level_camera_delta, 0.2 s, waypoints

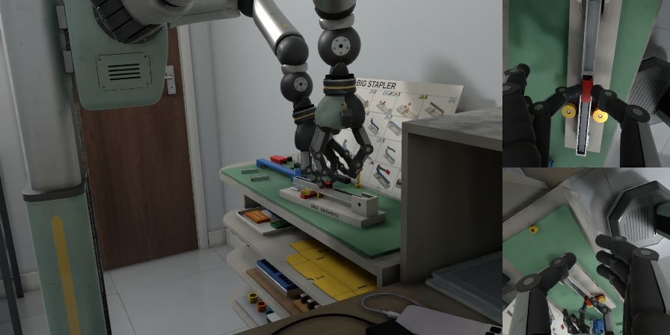R 155 260 933, -1 100 0, -100 -1 -3, 26, tips 0 -23 145, 23 21 147, 0 21 147, -23 21 147. L 156 343 1156, 25 96 -15, -83 13 -54, 8, tips 0 14 144, 23 -78 145, 0 -11 145, -23 -84 143. Base. Camera 1203, -2 25 97, 100 6 0

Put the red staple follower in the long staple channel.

R500500500500500500499t500500500i500500500m500500500r500500500 L501501501497500506492t500492497i500500500m500513494r500495497 B500500500
